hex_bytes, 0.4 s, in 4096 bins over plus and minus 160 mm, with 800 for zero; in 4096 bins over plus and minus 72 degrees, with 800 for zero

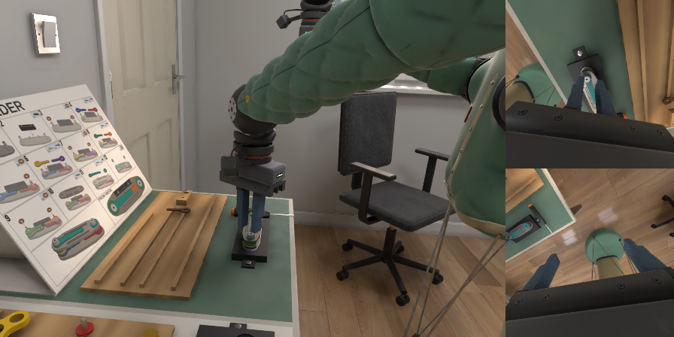R 143 76 915, 0 100 0, 34 0 94, 110. L 7 308 599, -1 100 0, -80 -1 60, 20. Base. Camera 1190, 1 32 95, 100 -4 0

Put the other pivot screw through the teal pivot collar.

80E80D8068008008000006ACBC379C80880348DD1F800800800
